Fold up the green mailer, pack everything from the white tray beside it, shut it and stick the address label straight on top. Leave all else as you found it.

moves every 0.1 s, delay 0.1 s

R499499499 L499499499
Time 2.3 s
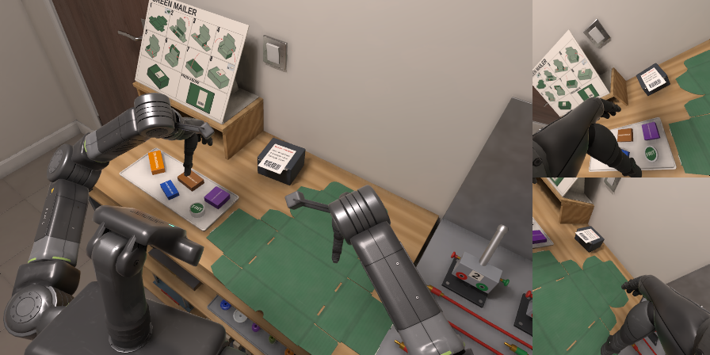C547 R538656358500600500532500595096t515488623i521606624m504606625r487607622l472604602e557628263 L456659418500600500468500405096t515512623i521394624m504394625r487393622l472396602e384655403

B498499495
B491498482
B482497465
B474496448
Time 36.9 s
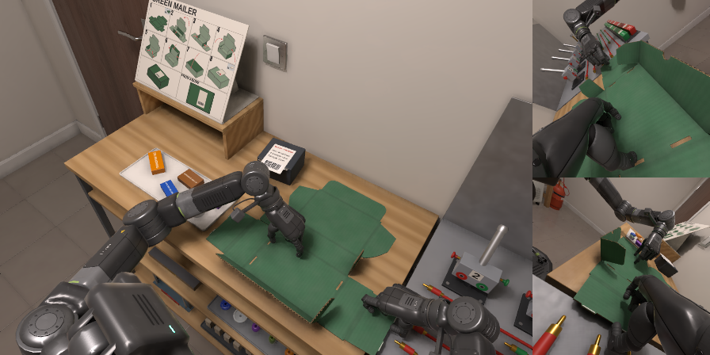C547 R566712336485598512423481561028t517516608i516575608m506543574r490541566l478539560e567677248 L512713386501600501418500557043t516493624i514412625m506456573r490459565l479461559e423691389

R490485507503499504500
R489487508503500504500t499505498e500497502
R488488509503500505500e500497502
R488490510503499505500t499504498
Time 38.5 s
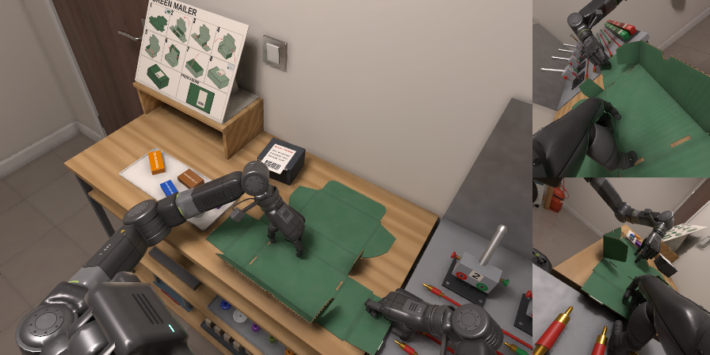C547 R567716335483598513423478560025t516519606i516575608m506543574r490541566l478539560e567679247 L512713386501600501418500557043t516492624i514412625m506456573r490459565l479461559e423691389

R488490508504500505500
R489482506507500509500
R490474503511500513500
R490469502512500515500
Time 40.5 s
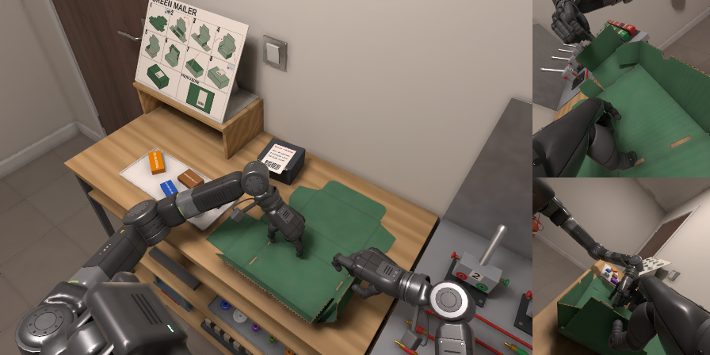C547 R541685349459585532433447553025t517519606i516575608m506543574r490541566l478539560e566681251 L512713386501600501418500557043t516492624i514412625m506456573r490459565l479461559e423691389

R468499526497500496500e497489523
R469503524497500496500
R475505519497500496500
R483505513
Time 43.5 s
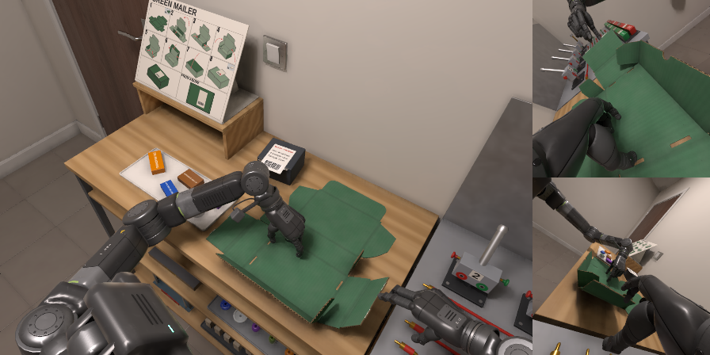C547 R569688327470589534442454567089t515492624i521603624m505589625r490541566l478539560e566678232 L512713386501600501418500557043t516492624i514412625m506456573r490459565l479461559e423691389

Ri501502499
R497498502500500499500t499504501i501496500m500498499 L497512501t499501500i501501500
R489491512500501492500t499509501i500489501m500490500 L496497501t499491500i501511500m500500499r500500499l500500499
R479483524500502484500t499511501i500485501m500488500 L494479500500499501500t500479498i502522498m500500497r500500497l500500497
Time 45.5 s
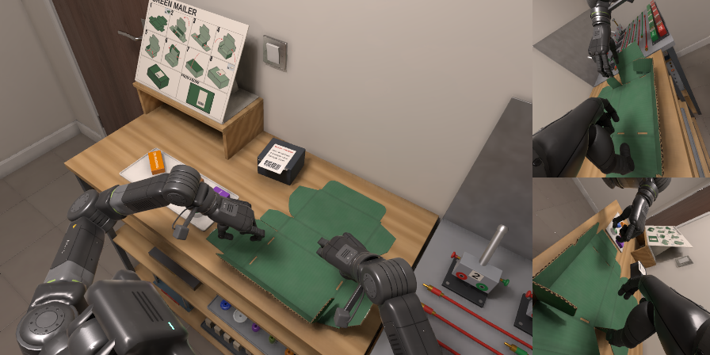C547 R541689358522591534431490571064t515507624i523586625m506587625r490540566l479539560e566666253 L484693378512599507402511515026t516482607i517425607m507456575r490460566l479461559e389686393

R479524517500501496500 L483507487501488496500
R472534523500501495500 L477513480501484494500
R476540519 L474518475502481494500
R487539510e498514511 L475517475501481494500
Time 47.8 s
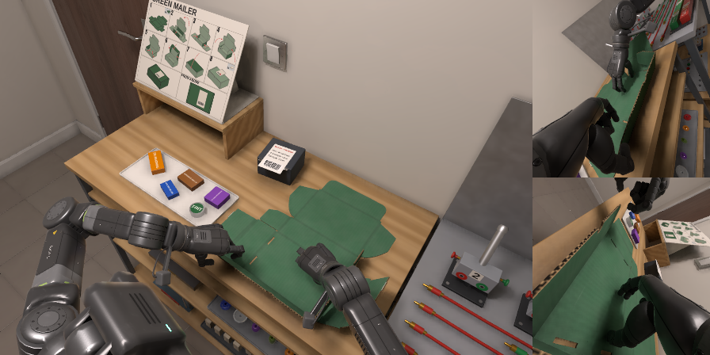C547 R532712367529589535431494572065t513507625i524586625m506587625r490540566l479539560e564674263 L473701368519597514403521485026t516482607i517425607m507456575r490460566l479461559e375689390

Rt504503500i500499500m500498500 L508530511
Rt503507500i500497500m500496500r500500498l500500498 L511532514
Rt502509500i500496500m500495499r500500497l500500497 L511523516500501500500
Rt503507500i500497500m500498499r500500497 L512508518501503500500
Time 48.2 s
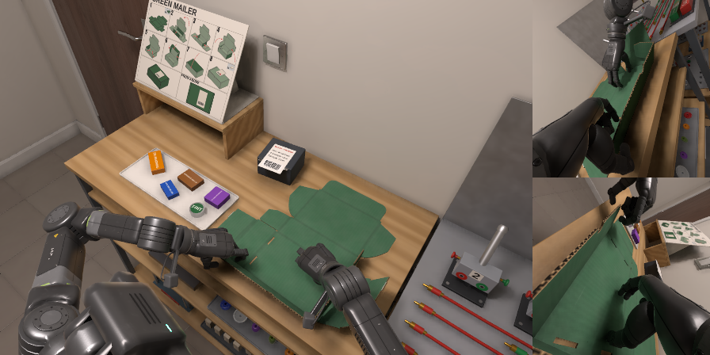C547 R532712367528589535431494572064t512506624i523586625m506585625r490540566l479539559e564674262 L475710371519597514403521485026t516482607i517425607m507456575r490460566l479461559e373693388

Rt503506500i501498500m500501500r500500497l500500497 L513496518502507500500
Rt503505501i501499501r500500497 L515490516502512500500
Rt504504501m500502501r500501498l500501499 L516489513501517500500
Rt504503500r500501500 L518489510498519500500
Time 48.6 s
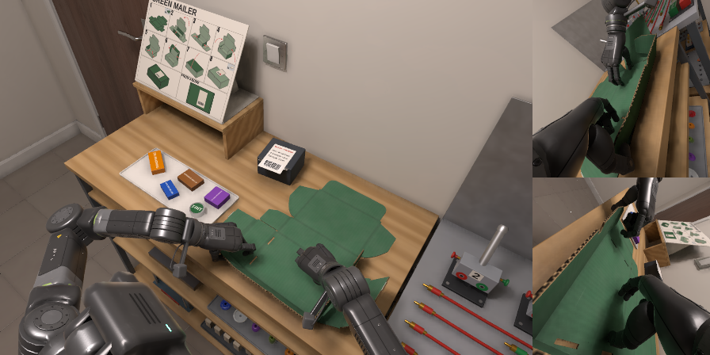C547 R532712367528590535431494572064t511506624i522586625m506584625r490540562l479539556e564675262 L480711378520597514402521493026t516482607i517425607m507456575r490460566l479461559e375694389

Ri501500500m500501500r500501501l500500501 L520490506496520500500
Rt504502500m500501500r500500502l500500502 L521491502494520501500e524498506
L520491498492519502500
Rr500500502 L518492494491518502500t499499499
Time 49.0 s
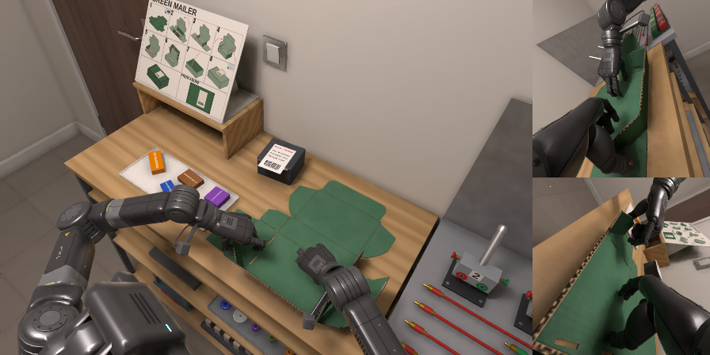C547 R532712367528590535431493572064t511506623i522585625m506585625r490541562l478540556e564675262 L487707380522598505404521517026t517482607i517425607m507456575r490460566l479461559e382693391

Rl501499501 L518494491490517503500
Ri501501500 L517495488490517503500
Rr500500501 L517496485491516504500
Rl500500501 L515497482491516505500t501499500
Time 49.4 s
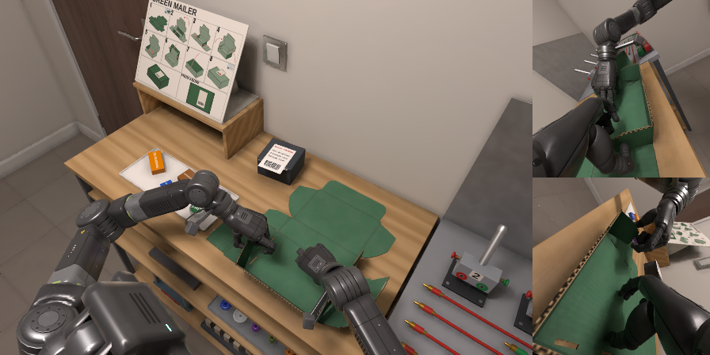C547 R532712367528590535431493572065t511506624i522585625m506586625r490541564l479539558e564675262 L493705376518598488409521536026t516482606i517425607m507456575r490460566l479461559e394694392

L514499479490516505500
L512502477489516505500
L509504476490516504500t500499500
L506506475492514503500
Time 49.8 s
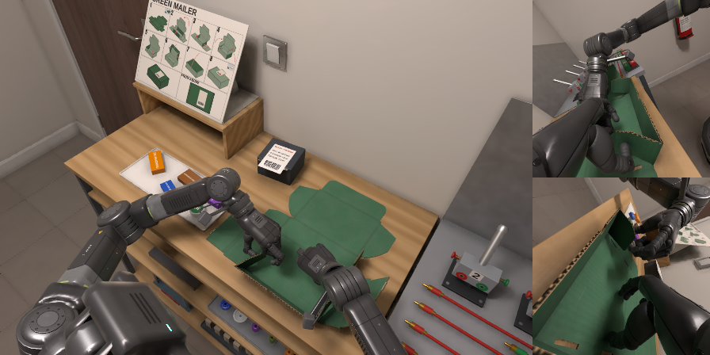C547 R532712367528590535431494572065t512506624i522586625m506586625r491541565l479539559e564675262 L498705369508596472417522552026t517481606i517425607m507456575r490460566l479461559e406695392

L502507477494512502500
L500508480497509501500
L499507486499506500500
L499504492500504500500t499500500
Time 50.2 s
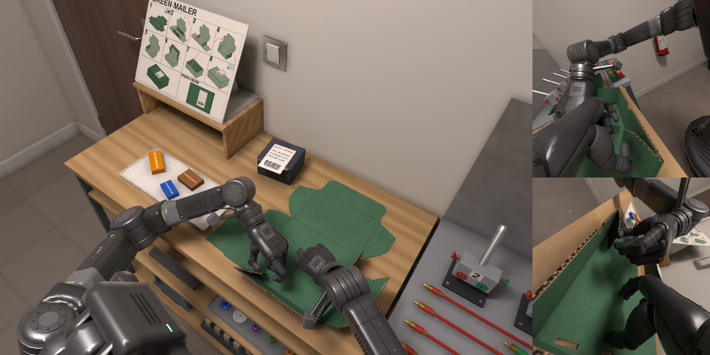C547 R532712367528590535431494572065t512506624i522586625m506586625r491541565l479539559e564675262 L499707360499593464426524563025t516481606i517425607m507456575r490460566l479461559e413698390

L499499502500499500500
L500491514500494500500t500501500e494492503
L499487522502490499500e488488505
L497487522504489499500
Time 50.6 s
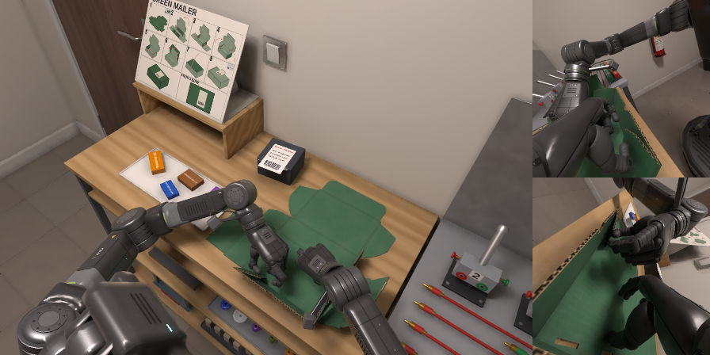C547 R532712367528590535431494572065t512506623i522586625m506586625r491541565l479539559e564674262 L499707359500593464427524563025t515481606i517425607m507456575r490460566l479461559e413698390

L494490518506488498500
L493490516508488498500
L494491518509491496500
L497494521509494494500
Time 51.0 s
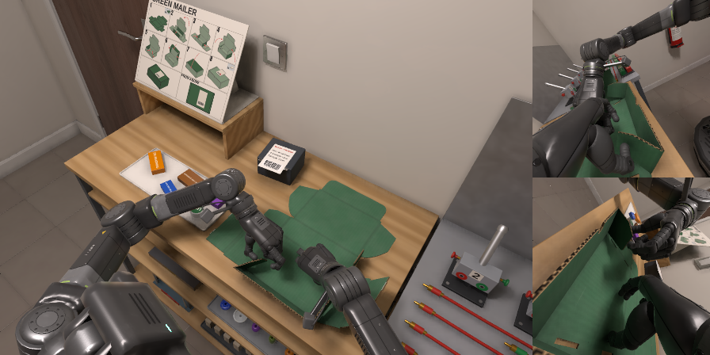C547 R532712367528590535431494572065t512506624i522586625m506586625r491541565l479539559e564674262 L498703367506595471418522553026t516482606i517425607m507456575r490460566l479461559e407694392

L501497525510497493500
L502499527510498492500
L503499534509499494500
L503499546506498498500
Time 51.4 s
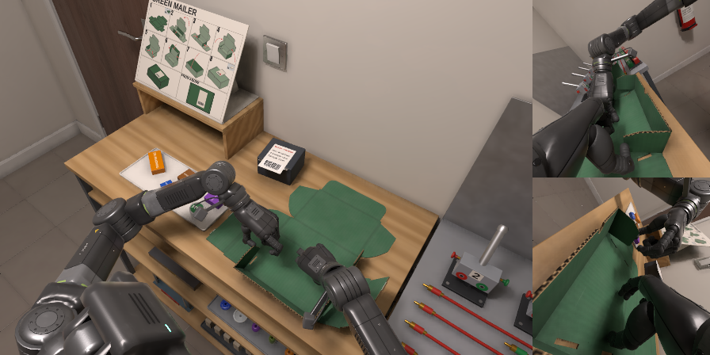C547 R532712367528590535431494572065t512506624i522586625m506586625r491541565l479539559e564674262 L498701377516597484417522551026t516482606i517425607m507456575r490460566l479461559e403693392

L503503556503498502500
L503510559502498503500
L503518558503498504500
L504522557503498505500e523489500
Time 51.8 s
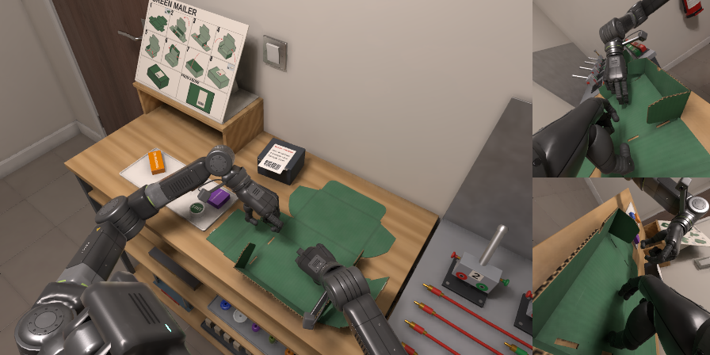C547 R532712367528590535431494572065t512506624i522586625m506586625r491541565l479539559e564674262 L498703396517598490416520550026t516482606i517425607m507456575r490460566l479461559e406691392

L503519545503499504500e521489499
L502510525
hold
hold
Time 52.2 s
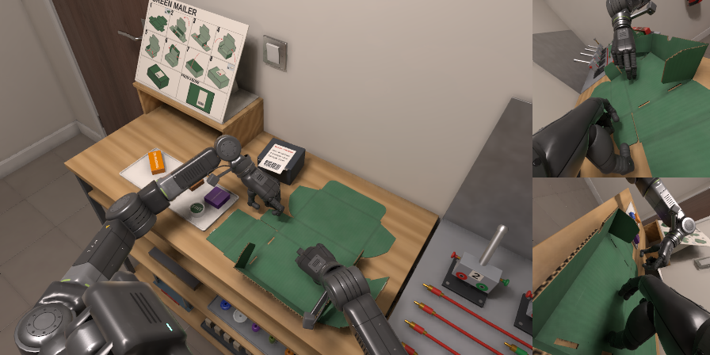C547 R532712367528590535431494572065t512506624i522586625m506586625r491541565l479539559e564674262 L499710413512599492415515550026t516482606i517425607m507456575r490460566l479461559e413687392

L500500500
L500502500
L502510500
L503518500
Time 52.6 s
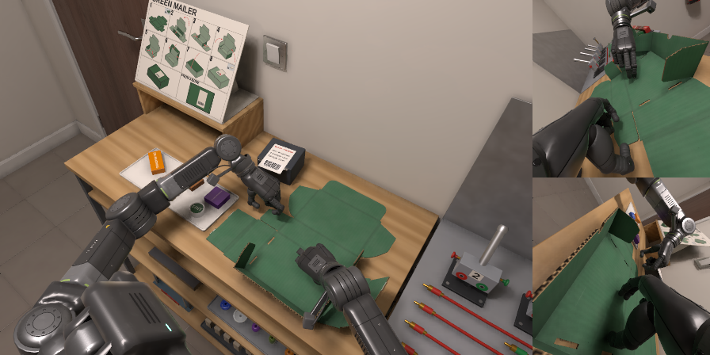C547 R532712367528590535431494572065t512506624i522586625m506586625r491541565l479539559e564674262 L499710414512599493414514550026t516482606i517425607m507456575r490460566l479461559e413687392

L503520500500501500500
L502516499
L502508498
L503504497
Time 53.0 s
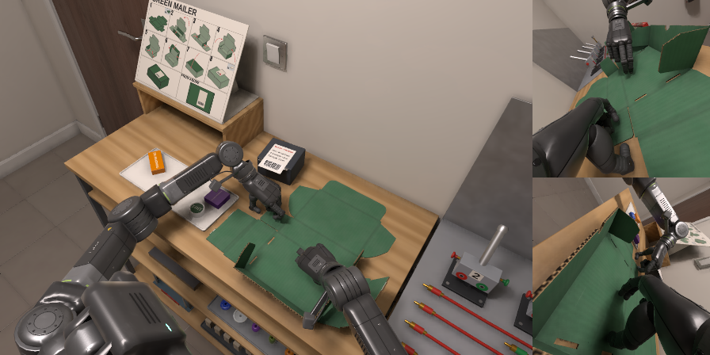C547 R532712367528590535431494572065t512506624i522586625m506586625r491541565l479539559e564674262 L500716414512599493415514550026t516482606i517425607m507456575r490460566l479461559e414691391

L504502497
L505502496
L506502495
L506501495
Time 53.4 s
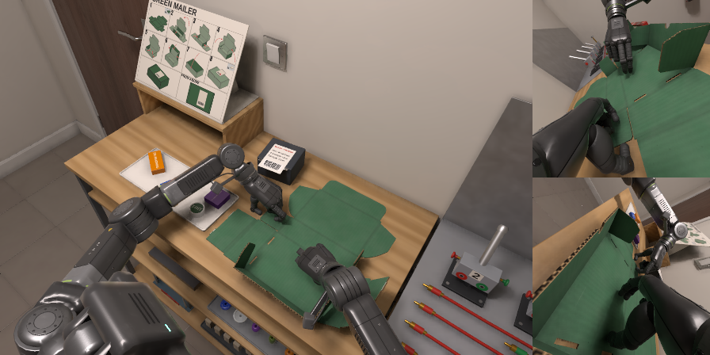C547 R532712367528590535431494572065t512506624i522586625m506586625r491541565l479539559e564674262 L501717413512599493415514550026t516482606i517425607m507456575r490460566l479461559e414691391

L504499496
L502497497499500500500
L502494497499500499500t501498500
L502491498498500498500
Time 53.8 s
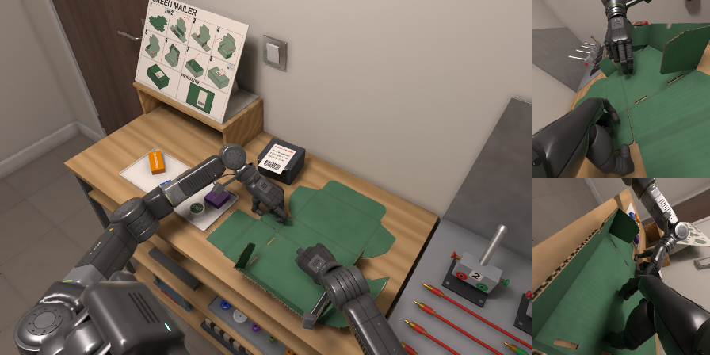C547 R532712367528590535431494572065t512506624i522585625m506586625r491541565l479539559e564674262 L502717412512599493415514550027t516483607i517425607m507456575r490460566l479461559e415691391

L503488498498500497500
L504486498498500496500
L506484497498500496500
L507484496497500496500t501497498
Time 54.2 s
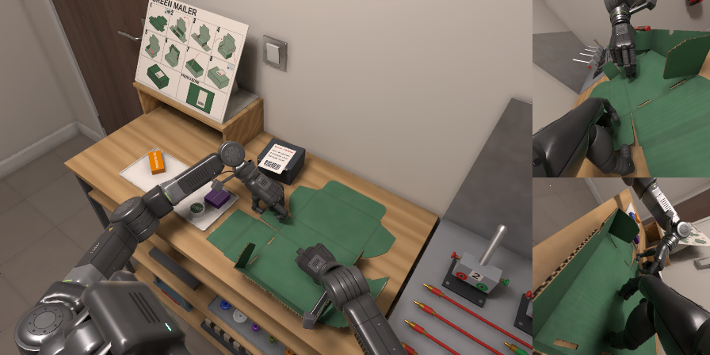C547 R532712367528590535431494572065t512506624i522585625m506586625r491541565l479539559e564674262 L502713412515598491415518550027t516483607i517425607m507456575r490460566l479461559e415690391

L509484495497500495500t501496498
L510485494497500495500t500496498
L511486493497500495500
L511488493497500496500
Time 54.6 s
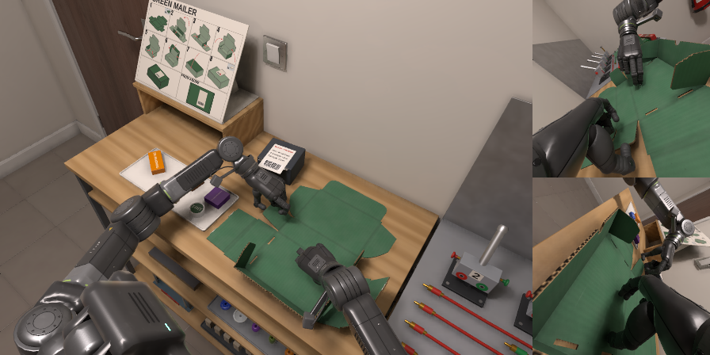C547 R532712367528590535431494572065t512505624i522585625m506586625r491541565l479539559e564674262 L504707411521597488416524549026t517482606i517425607m507456575r490460566l479461559e416689391

L506489497t499497499
L499493502
L491502507501501502500e494495503
L485511509503500505500t500502501e490498503
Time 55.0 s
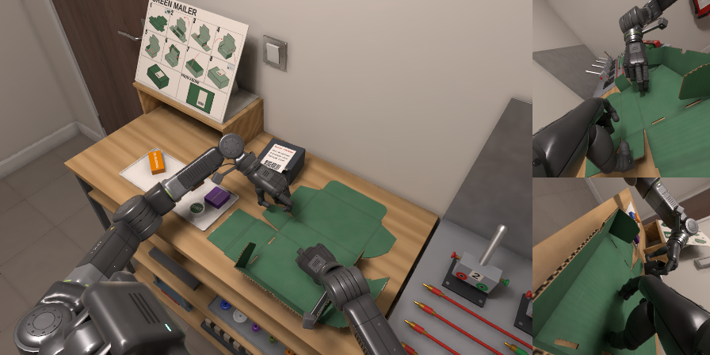C547 R532712367528590535431494572065t511506623i522586625m506586625r491541565l479539559e564674262 L507703410524596486417528548023t517479605i517425607m507456575r490460566l479461559e417688391

L485520508504500506500t500503501e491502502
L489523505504500506500
L494526502502500503500
L498524499500500500500
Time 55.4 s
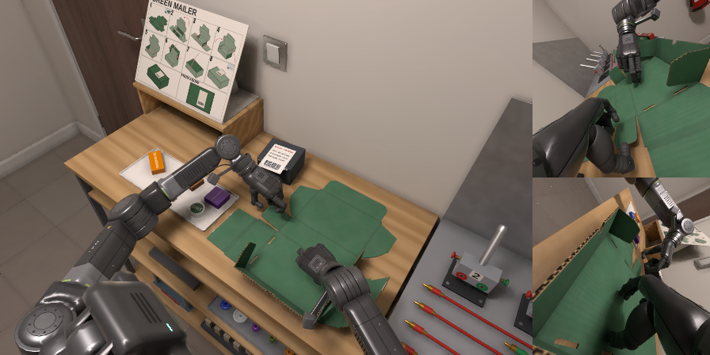C547 R532712367528590535431494572065t512506624i522586625m506586625r491541565l479539559e564674262 L501709413518598490416521550025t517481606i517425607m507456575r490460566l479461559e414689392

L503516496498500497500
L507506494497500496500
L510498493498499496500
L511492494498498496500
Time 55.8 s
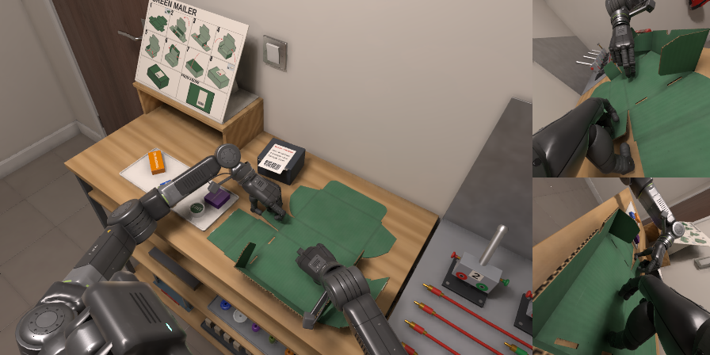C547 R532712367528590535431494572065t512506624i522586625m506586625r491541565l479539559e564674262 L502716412520597488416523549026t517481606i517425607m507456575r490460566l479461559e413693391

L511486495496499493500
L510481496493499488500
L511479495492500486500
L512479494493500487500
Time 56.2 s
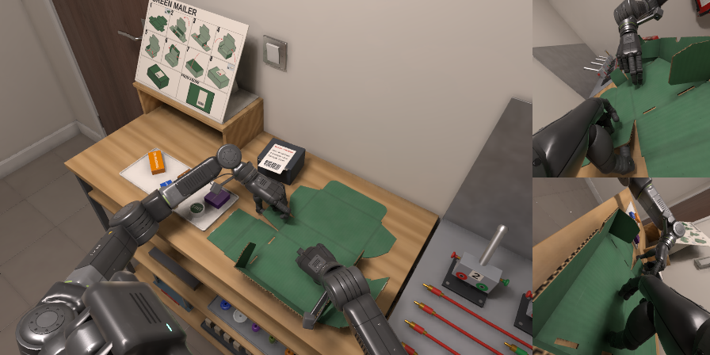C547 R532712367528590535431494572065t511506624i522586625m506586625r491541565l479539559e564674262 L506711410529594484418533547026t517482606i517425607m507456575r490460566l479461559e413694391

L516480491494500490500
L518483490495500492500
L519488488e511498498
L520492486t501499500e511496498
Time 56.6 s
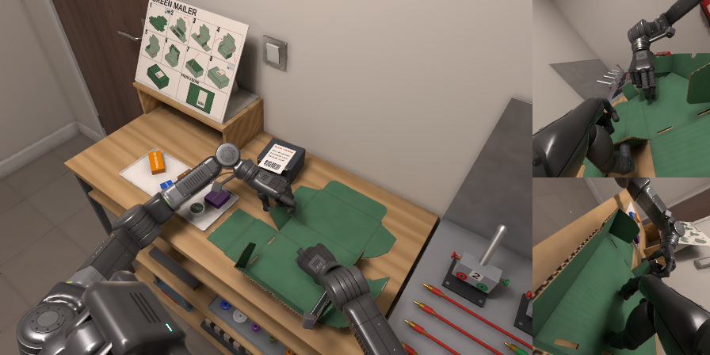C547 R532712367528590535431494572065t511506624i522585625m506586625r491541565l479539559e564674262 L512704407542588476424548543026t517482606i517425607m507456575r490460566l479461559e416696390

L520497485t500499500
L520501484
L519505485
L518508486t499500500
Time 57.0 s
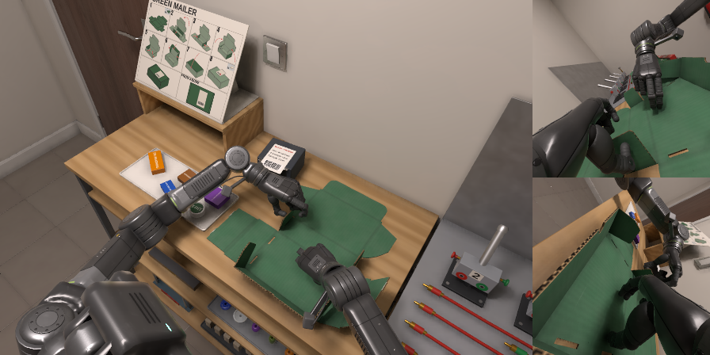C547 R532712367528590535431494572065t511506624i522586625m506586625r491541565l479539559e564674262 L519702402543587475425550543026t517481606i517425607m507456575r490460566l479461559e420696389

L516512487
L514514488
L509510492t499500500
hold
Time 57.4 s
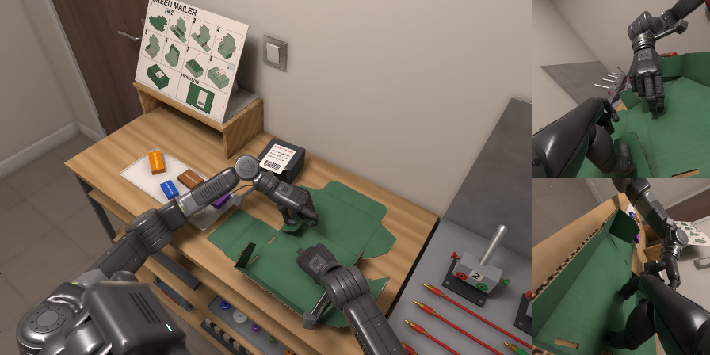C547 R532712367528590535431494572065t511506624i522586625m506586625r491541565l479539559e564674262 L526706397543587475425550543026t516481606i517425607m507456575r490460566l479461559e424698387

hold
hold
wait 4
L502507498
L505512496
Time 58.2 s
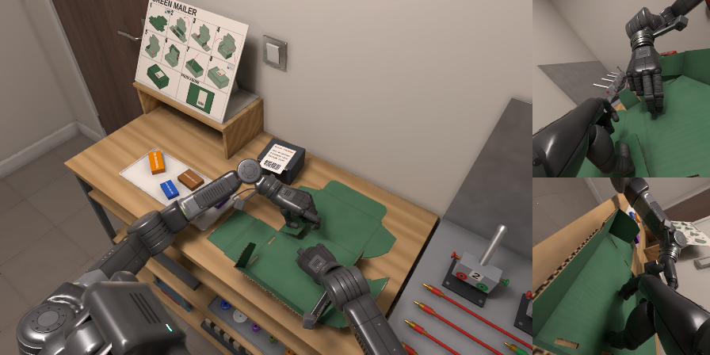C547 R532712367528590535431494572065t511506624i522586625m506586625r491541565l479539559e564674262 L527707396543587475425550543026t516481606i517425607m507456575r490460566l479461559e424699387

L505513495t501501501
L502505498
L496493502
L491483507501500502500t501500500
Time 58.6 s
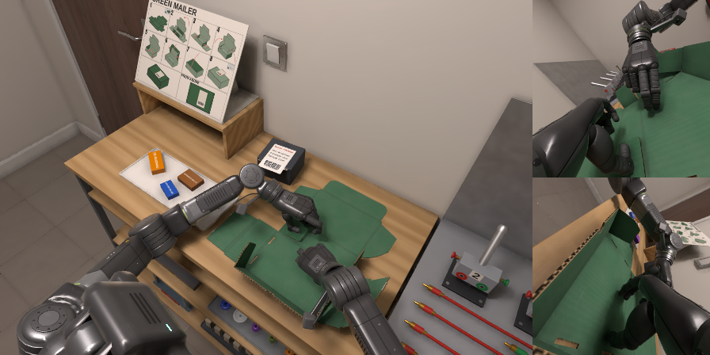C547 R532712367528590535431494572065t511506624i522586625m506586625r491541565l479539559e564674262 L528711395543587476425550543026t516482607i517425607m507456575r490460566l479461559e425700386

L484478513502501503500
L479480517502502504500
L474488521502503504500e491483508
L473494521502504504500
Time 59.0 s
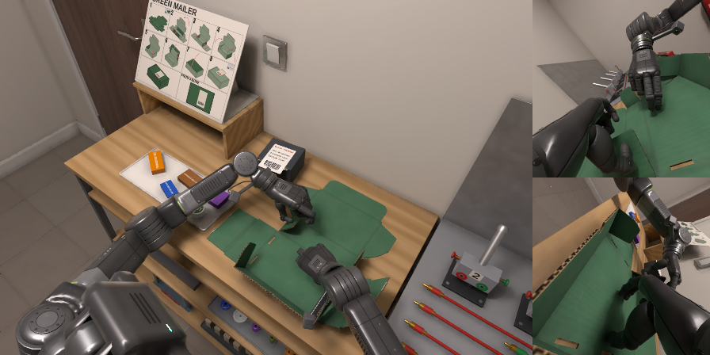C547 R532712367528590535431494572065t511506624i522586625m506586625r491541565l479539559e564674262 L521704400539589477423546545026t517482607i517425607m507456575r490460566l479461559e423696388

L481499515502503503500
L491500507
hold
hold
